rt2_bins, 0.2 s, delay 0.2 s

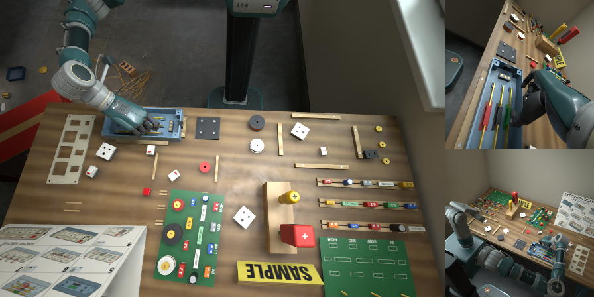R 448 -317 61, 3 2 -100, 30 95 3, 38, tips 15 10 117, 15 81 114, 7 44 74, -10 40 66, -22 39 60. Base. Camera 720 -50 667, -33 -1 -95, -6 100 1

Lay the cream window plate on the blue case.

0 137 93 126 128 131 104 185 128 128 128 128 128 128 128 128 128 128 128 128 128 128 128 128 128 128
